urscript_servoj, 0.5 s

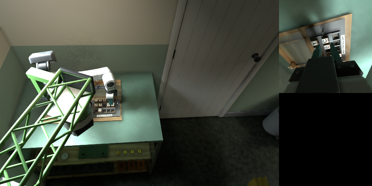R joints -61 75 100 112 -72 -86 18, 710 19 92, 0 0 -100, -94 -34 0, 33. Torso joints 499. Base. Camera -30 -364 1266, 59 14 -79, 31 -95 6
servoj([-1.0730, 1.3131, 1.7506, 1.9553, -1.2626, -1.5060, 0.3123])
rq_move(166)
set_torso([0.499])
set_base([0.000, 0.000, 0.0000])

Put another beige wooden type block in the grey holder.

servoj([-1.3505, 1.4268, 1.7738, 1.9965, -1.3600, -1.4452, 1.0361])
set_base([0.000, 0.000, 0.0003])
